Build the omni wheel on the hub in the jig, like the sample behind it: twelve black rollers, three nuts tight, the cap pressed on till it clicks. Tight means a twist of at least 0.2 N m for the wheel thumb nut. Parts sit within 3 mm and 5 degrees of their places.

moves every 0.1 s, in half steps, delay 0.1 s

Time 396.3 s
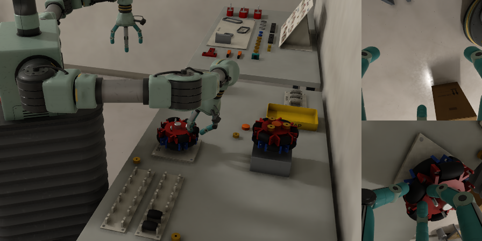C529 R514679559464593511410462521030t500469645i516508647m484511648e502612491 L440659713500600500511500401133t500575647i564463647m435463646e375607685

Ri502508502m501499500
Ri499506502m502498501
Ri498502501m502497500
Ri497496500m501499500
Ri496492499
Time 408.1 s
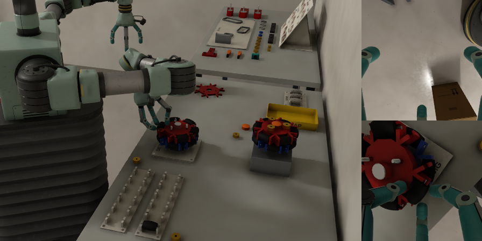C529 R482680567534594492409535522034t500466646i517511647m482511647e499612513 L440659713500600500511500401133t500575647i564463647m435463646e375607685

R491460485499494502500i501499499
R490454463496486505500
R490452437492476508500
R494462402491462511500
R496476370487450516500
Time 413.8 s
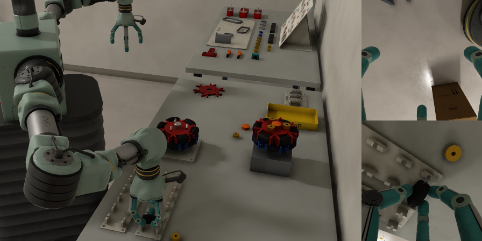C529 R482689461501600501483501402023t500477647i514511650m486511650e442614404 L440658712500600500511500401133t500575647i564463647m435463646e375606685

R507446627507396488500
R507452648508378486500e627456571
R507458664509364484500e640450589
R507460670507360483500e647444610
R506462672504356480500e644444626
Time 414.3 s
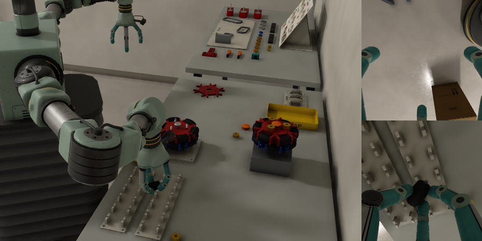C529 R484680486506600508551504414023t500477647i514511650m486511650e460608413 L440659712500600500511500401133t500575647i564463647m435463646e375606685

R506462672501358477500e636442640
R505460674498358469500e626440655
R505462674497360462500e611440670
R503462673495360455500e593438676
R505466669495364450500e573440676
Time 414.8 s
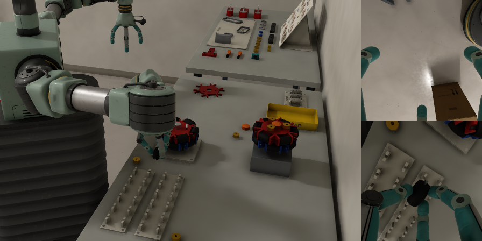C529 R486673519513598515599488489023t500477647i514511650m486511650e485597439 L440659713500600500511500401133t500575647i564463647m435463646e375606685

R506476656494374452500
R508490640492390458500
R511506613492416468500
R514516586493440475500
R513522556497464486500
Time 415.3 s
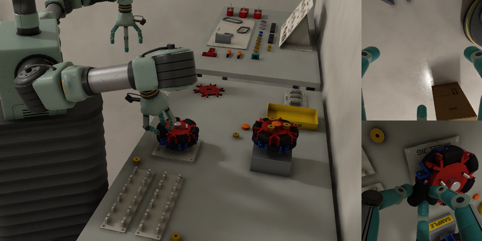C529 R488671547525594525574465558023t500477647i514511650m486511650e496588470 L440659713500600500511500401133t500575647i564463647m435463646e375606685

R511520531
R507514514
hold
hold
hold
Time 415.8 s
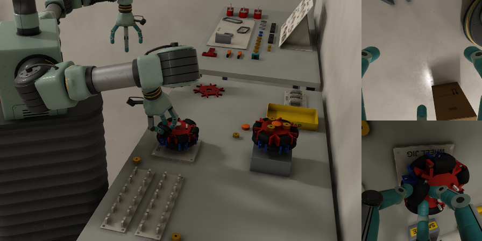C529 R490674552526593527565463566023t500477647i514511650m486511650e498589477 L440659713500600500511500401133t500575647i564463647m435463646e375606685

hold
R497498497
R495500496498500499500
R495502496
R493506495
R495508496
R495512496
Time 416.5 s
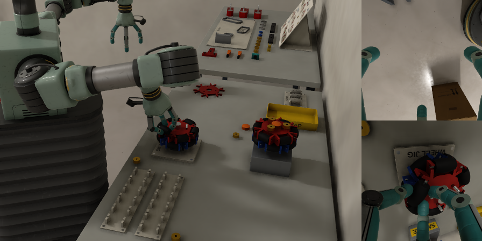C529 R490674552526593526565463566023t500477647i514511650m486511650e498589478 L440659713500600500511500401133t500575647i564463647m435463646e375606685

R497512497
R497514497
R499514497
R499514497
R499496497t500500501
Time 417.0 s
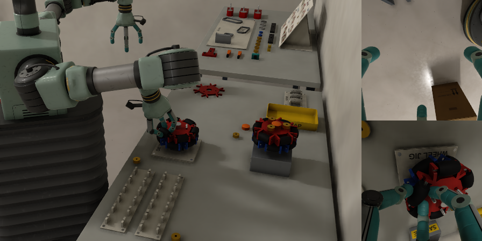C529 R489677552526593526565463566023t500477646i513512649m486511650e499591479 L440659713500600500511500401133t500575647i564463647m435463646e375606685

hold
hold
Rt500506498
Rt500511496
Rt500512495i495496498
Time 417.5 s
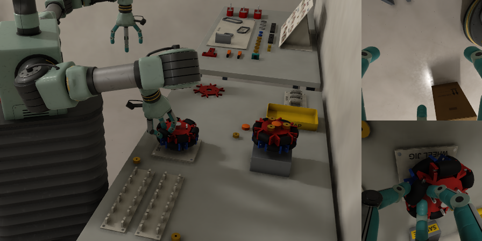C529 R489677552526593526565463566024t500473649i514508649m486508649e499591479 L440659713500600500511500401133t500575647i564463647m435463646e375606685

hold
R499494497
R498488499
R498484499
R497482497
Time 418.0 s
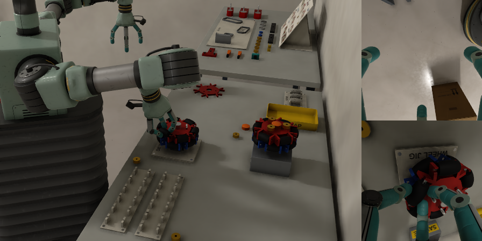C529 R489676552526593526565463566023t500475647i514510649m486510650e499590478 L440659713500600500511500401133t500575647i564463647m435463646e375606685

R499486497
hold
hold
hold
hold
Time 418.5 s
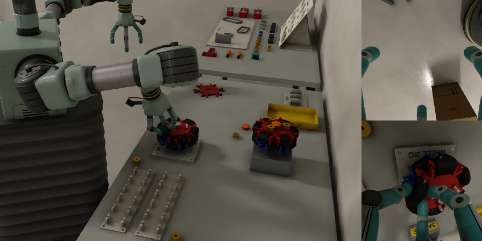C529 R489674552526593526565463566023t500475647i514510649m486510650e498589478 L440659713500600500511500401133t500575647i564463647m435463646e375606685

hold
hold
R497498497
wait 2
R497500497
R499502497499502497500
R499506497
R499510497
R499512497
R499514497
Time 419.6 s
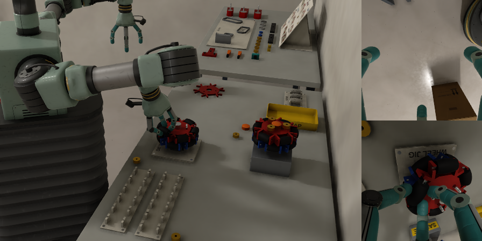C529 R489675552527593525565463566023t500475647i514510649m486510650e498589479 L440659713500600500511500401133t500575647i564463647m435463646e375606685

R499514497
R499514497
R499510497
hold
hold
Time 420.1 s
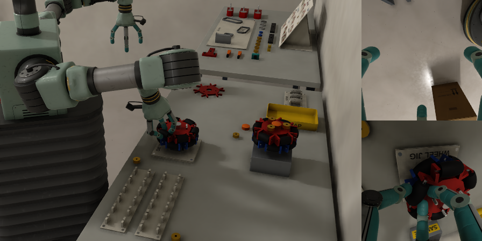C529 R490678552528593525565463566023t500475647i514510649m486510650e499592480 L440659713500600500511500401133t500575647i564463647m435463646e375606685

Rt500503499
Rt500505499
Rt500507498
Rt500510497
Rt500496498i503502500m497502500
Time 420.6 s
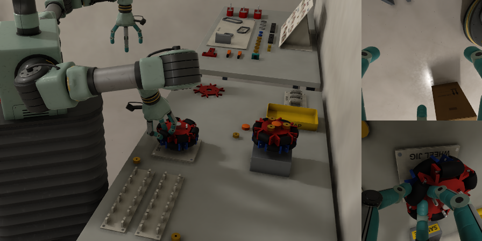C529 R490678552528593526565462566023t500474648i513509649m486509650e499592480 L440659713500600500511500401133t500575647i564463647m435463646e375606685

Rt500496498i504502500m496503500
Ri504502500m496502500
Rt500492500i504501500
Rt500493501i502500500m500499500
Ri499499500m502498500
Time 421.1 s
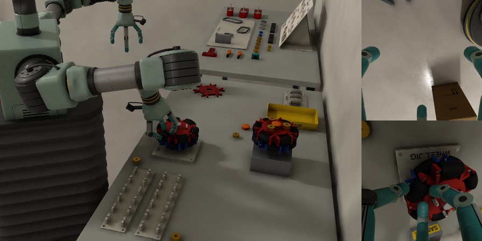C529 R490678552528593525565463566032t500469646i517512649m483512649e499592480 L440659713500600500511500401133t500575647i564463647m435463646e375606685

Rt500499501i496498500m503497500
hold
Ri499499500m500500499
Ri500499499
Ri502500499m498501500
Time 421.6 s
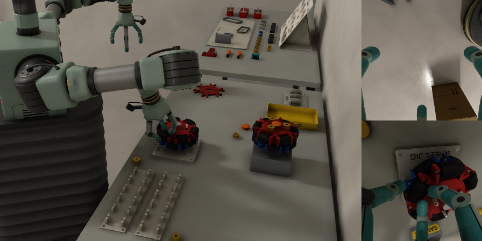C529 R490678552528593525565463566031t500465647i514510649m485509649e499592480 L440659713500600500511500401133t500575647i564463647m435463646e375606685

Rm498501500
Rt500501500i503501499m498501499
Rm497501499
hold
R497494497i501500499m499500499
R494484493
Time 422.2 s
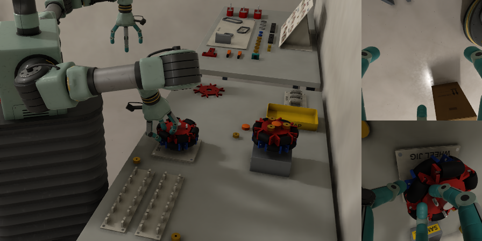C529 R490678552528593525565463566035t500466647i517510647m482511648e499592480 L440659713500600500511500401133t500575647i564463647m435463646e375606685

R493466486501502503500
R496444474500506504500
R513434453501518509500
R541432433500532515500
R577442411501548524500
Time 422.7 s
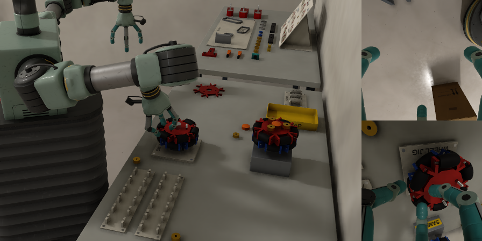C529 R490671548526593524569464563034t500466647i518510647m482511647e497587475 L440659713500600500511500401133t500575647i564463647m435463646e375606685

R608456393500564530500
R630466383499574534500
R639472376497580533500
R643474376493582532500
R644474374491582531500
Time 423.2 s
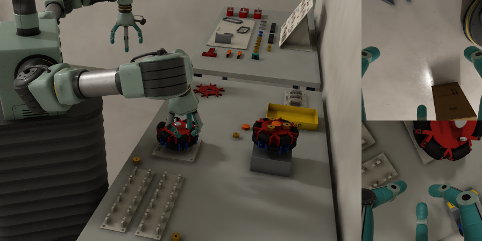C529 R511664528516598514594481528034t500466647i518510647m482511647e490585455 L440659712500600500511500401133t500575647i564463647m435463646e375606685

R640474379488582528500
R634474383487578525500
R614478400488568519500
R587482422490552513500
R555488447492534508500
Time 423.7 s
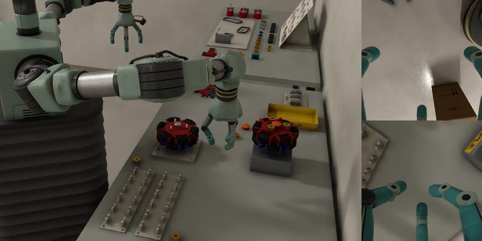C529 R536660507502600503598498479034t500466647i518510647m482511647e489585452 L440659713500600500511500401133t500575647i564463647m435463646e375606685

R530492469
R511496483497510501500
R503498493
R500498496500502500500
hold
